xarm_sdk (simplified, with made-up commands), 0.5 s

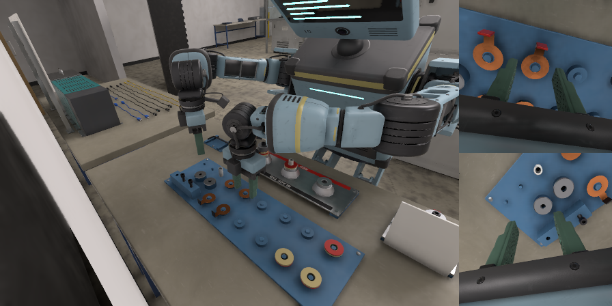R 561 -212 1002, 0 -1 -100, 52 86 -1, 48. L 541 -49 914, -1 0 -100, 1 100 0, 48. Base. Camera 882 293 1347, -55 -64 -54, -72 69 -7
right.set_servo_cartesian([561.4, -212.2, 1001.9, -179.3, 0.1, 148.9])
right.set_gripper_position(373)
left.set_servo_cartesian([540.6, -48.9, 914.2, 179.8, -0.5, 179.3])
left.set_gripper_position(373)
base.move(0.0, 0.0, 0.0)

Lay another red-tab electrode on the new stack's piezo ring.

right.set_servo_cartesian([560.8, -212.3, 1001.7, -179.3, 0.0, 149.0])
left.set_servo_cartesian([540.1, -49.8, 905.2, 179.9, -0.4, 179.3])
base.move(-0.1, -0.2, 0.0)
